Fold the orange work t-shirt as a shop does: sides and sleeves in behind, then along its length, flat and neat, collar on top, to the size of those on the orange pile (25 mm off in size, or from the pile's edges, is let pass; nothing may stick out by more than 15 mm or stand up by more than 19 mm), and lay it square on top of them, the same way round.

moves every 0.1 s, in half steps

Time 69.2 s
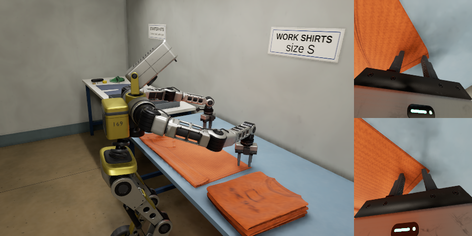C520 R593684556500600500599500484045e543623505 L557684676500600500574500567045e487615663

R500506500 L500508500
R500508500 L500508500
R500508500 L500508500
R500510500 L500510500
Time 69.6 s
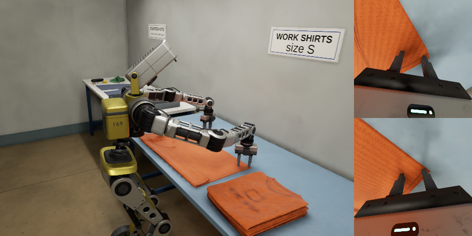C520 R593685556500600500599500484045e543623505 L557685677501600500574499567045e487615663

R500512500
hold
R500510500
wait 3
R498510500500500500497 L498508500500500502497
R494510501 L497508496
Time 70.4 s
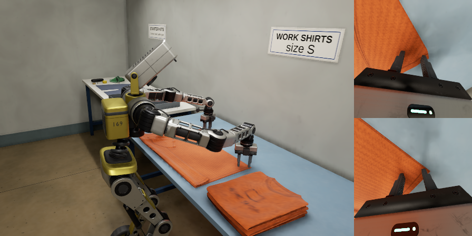C520 R593685556501600500599499484042e543623505 L557685676500600500574500567042e488615663

R490508501 L495508495500500500497
R490510501500500502497 L493508495
R490510501 L491508493500500500497
R488510500500500502497 L491508493
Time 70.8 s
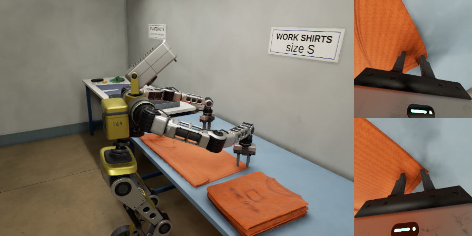C520 R591685557500600500599500484036e543624504 L555685675501600501574499567036e485615665

R488510500 L491508493500500502497
R490510501500500500497 L491510493
R488510500 L493510495500500502497
R488512500500500502497 L491508495
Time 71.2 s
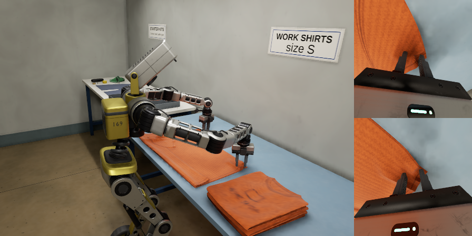C520 R589685557501600501599499484029e542624502 L554685674500600501574499567030e484615667

R492512501 L493508495500500502497
R494510499500500502497 L496510498
L498510500500500500497
R498510500500500502497
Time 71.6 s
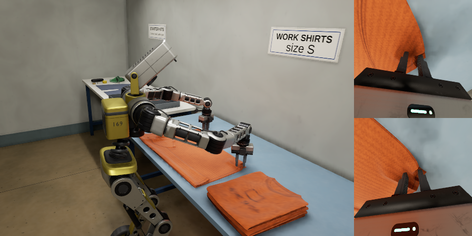C520 R589685557500600501599500484024e542624502 L553685673501600501574499567024e483615668

L498508500500500502497
R498510500498500502497
L498508500500500502497
R498510500500500500497
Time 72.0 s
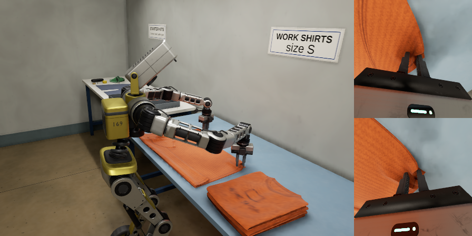C520 R588685557500600500599500484019e542624502 L553685673500600501574499567019e483615668

L500508500500500500497
R500510498500500502497
L498508502500500500497
R500510498500500500497
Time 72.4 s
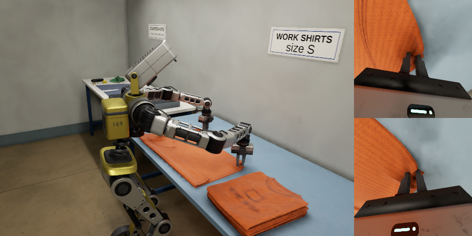C520 R588685557500600500599500484014e542624502 L553685673501600501574499567014e483614668

L500508502500500502497
R498510500500500502497
L498508500500500502497
R500510498498500500497
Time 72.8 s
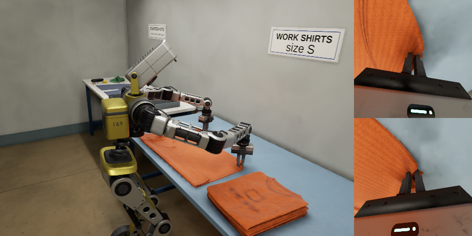C520 R588685557500600501599500484007e542624502 L553685673500600500574499567007e483615668

L500508500500500500497
R500510498500500502497
hold
hold
hold
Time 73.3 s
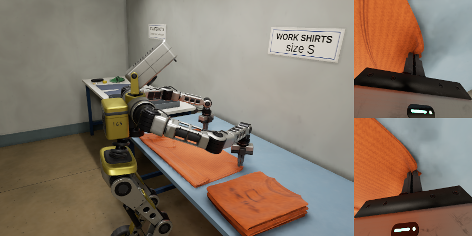C520 R588685557500600500599500484002e542624502 L553685673501600500574499567003e483615668

R498506498500496498497 L496498499500502500492
R498502498501494496500 L492486497
R496498498501492496500 L489474494502502500500
R496494498501490496500 L489466493502502498500
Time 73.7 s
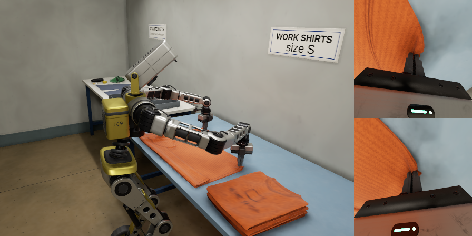C520 R588685557502600501599498488002e542624500 L552682672501600501575499566003e481613671

R496490498501488496500 L487464492500504498500
R496486499501488494500 L485462492500504498500
R494484497501486492500 L483458490502504496500
R494484497501486492500 L481456490
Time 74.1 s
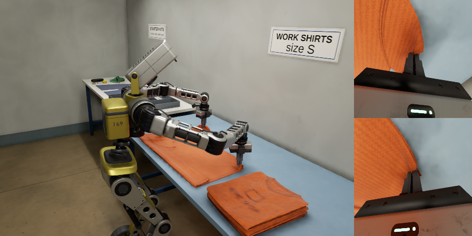C520 R587682557507600502600493497002e542623497 L549673670503600503576496564003e476608675

R494484497501486494500 L479456489502504498500
R494484497503484494500 L477456487502504498500e475474519
R493486495503484492500 L476456485502504498500e472472517
R491486493501484492500 L474456483502504496500e472474517
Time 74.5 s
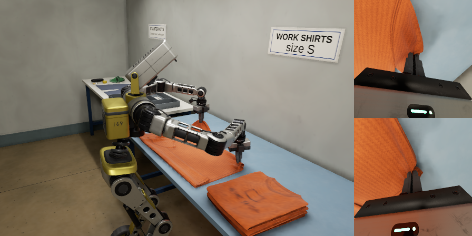C520 R586678556512599504599488509002e541621492 L544663668506600504578493562003e470603679

R491486495501484492500 L472456482502504496500
R491484495501484492500 L468456482500504498500
R491484495501484494500 L466460482500504498500
R489486494501482494500 L466462480502506498500
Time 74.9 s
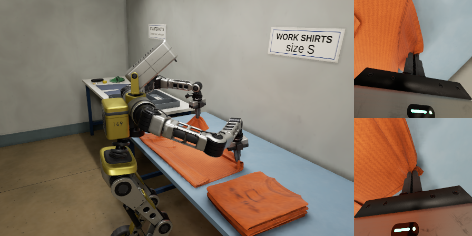C520 R584675555517598507596482521002e539620488 L537654664509599505580490560003e463599683

R489488493503484492500 L464466479502506498500
R489490493503484492500 L463470477502504496500
R489490493501484494500 L463476477502504496500
R487492492501486494500 L462478479
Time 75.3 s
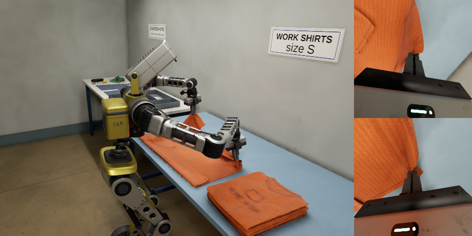C520 R581672553521597510592477532002e538619483 L529647659511599507581486556003e457596685

R489494493501486494500 L464482479502504498500
R489494493501488494500 L464484479
R489494494501488494500 L468488480500504498500
R491496495501490494500 L470490482500504498500
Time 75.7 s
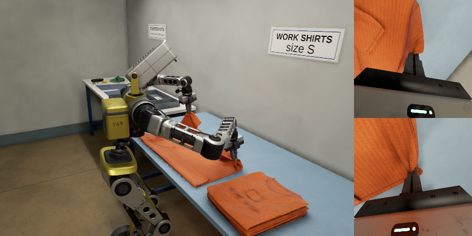C520 R578671551525596513587472541002e536618478 L521644654513599508583484554003e452596687

R493498495501490496500 L472492484e486490502
R493498495501492496500 L477492487502502500500
L487496492
R498500500500498500500
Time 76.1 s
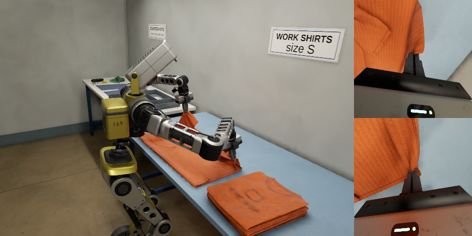C520 R577670551527595515584469545002e534618476 L516642651514599509583483553003e450594687

hold
hold
hold
R502498500 L502500500
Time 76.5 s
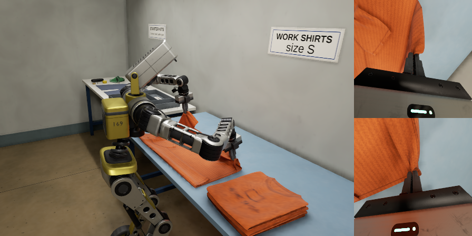C520 R577670551526595515584470545002e534618476 L516642652514599509583484553003e449594687

R506498503 L506500501 B498500500
R509500505 L510500503 B495500500
R513500506 L513500506 B492500500
R519500507 L517500506500500498500 B490500500
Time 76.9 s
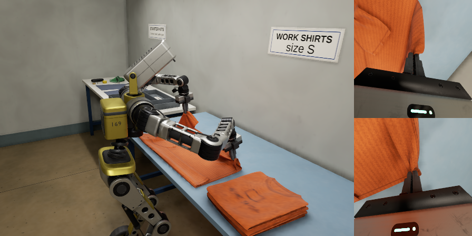C520 R577670551526595515584470545002e533618477 L517642652514599509583484553003e449594686

R521500507 L521500509 B488500500
R523500509 L523498509 B487500500
R525500511 L525498509 B486500500
R527500512 L529500512 B485500500
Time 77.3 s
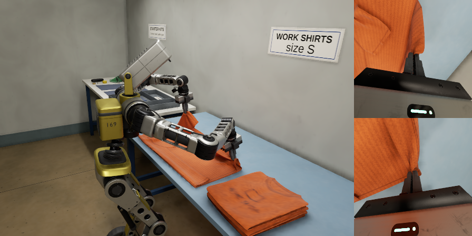C520 R577670551526595515584470545002e530618478 L516642651514599509583483553003e447594683

R529500512 L529500512 B485500500
R527498510 L527500510 B486500500
R525500509 L525500509 B486500499
R525500509 L523500511 B487500499
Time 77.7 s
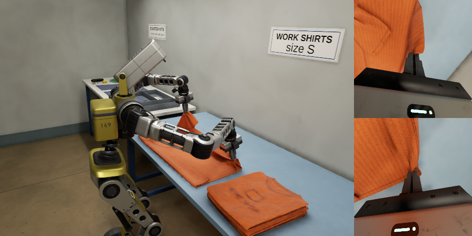C520 R577670550526595515584470545002e526619480 L516642651514599509583483553003e445594680

R521500509 L521500509 B489500500
R517500506 L517500506 B491500500
R513500506 L513500506 B493500500
R510500503 L510500503 B495500500
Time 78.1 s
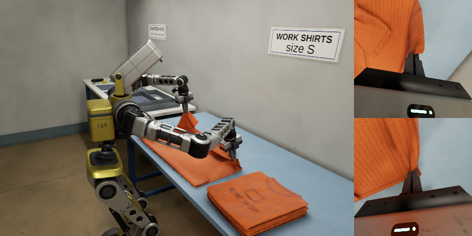C520 R577670550526595515584470545002e523619482 L516642651514599509583483553003e444595677

hold
hold
hold
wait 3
L500502500
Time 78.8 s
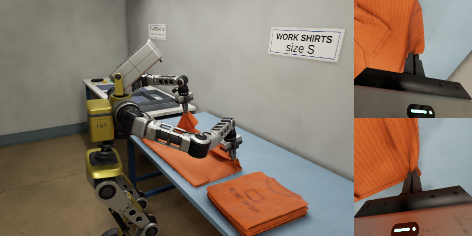C520 R577670550526595515584470545002e523619482 L517642651514599509583483553003e443595677

R498500498500498498500 L496508498502502498500
R497500496501496494500 L491516495502502496500
R495500495499494492500 L487520492502502496500
R493500495499492492500 L485524492504504497500
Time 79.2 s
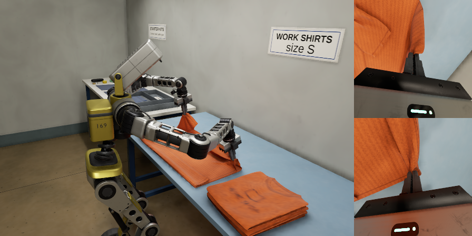C520 R576670550529594516582467547002e522619480 L515645650517598510583481551003e442596678

R493500495501490492500 L485528492505504495500
R493502493501490492500 L483528490505504495500
R493502493499492490500 L481530488505504495500
R493504493499490490500 L479534489505504493500
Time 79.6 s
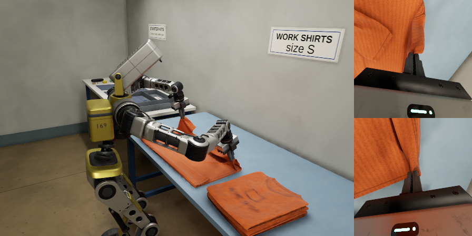C520 R575671548534592518576461553002e520619476 L511651648521597513584475548003e439599679

R491506493499490490500 L477534489505504493500
R491506493500490488500 L477534487505504493500
R493508493500488488500 L477534487507504493500
R493508495502488488500 L475536487507504493500
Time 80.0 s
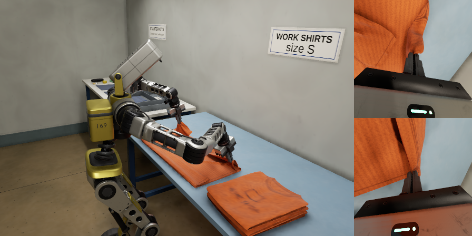C520 R573672547541589521567455559002e518620471 L506659646527595517584468544003e435602681

R493510495502488488500 L473534487505504493500
R493510495500488488500 L473532487505506493500
R493508495500490488500 L473532487507506493500
R493510495500490488500 L474530485507504493500
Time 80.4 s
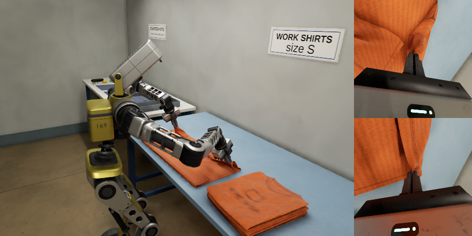C520 R571674546547585525558450564002e515621467 L500666643533592520583462540003e431605682

R495510495500490488500 L472528484505504493500e492510499
R495510495501490490500 L472526486505504495500e492506501
R495510495501490490500 L473524487505504495500
R494508497499490490500 L475522487505504495500
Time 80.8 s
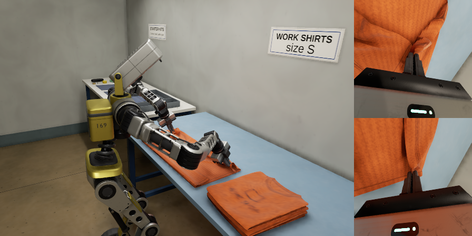C520 R570676545551581529548445568002e513621464 L494672639538590523582456536003e429608682

R494506499499492490500 L475520489505504495500
R496508498501492492500 L477518489505502495500
R496506498501492494500 L481516490504502497500
R496504498499494494500 L485512490504502497500
